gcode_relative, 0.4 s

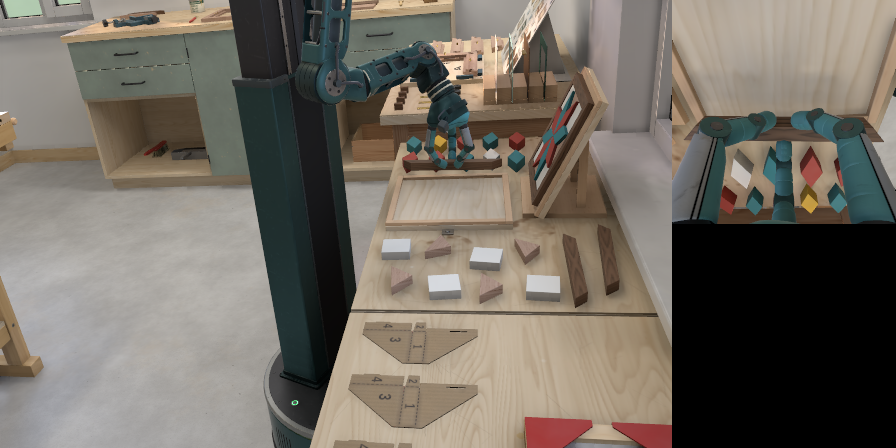R 207 158 67, 0 5 -100, -98 20 1, 24, tips 0 -19 151, 15 9 151, -21 12 153. Base. Camera 839 -1175 635, -54 73 -43, 83 55 -11

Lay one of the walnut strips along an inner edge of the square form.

G91 G1 X-2.4 Y-5.1 Z-3.5 A-0.7 B0.3 C3.9 S9.1
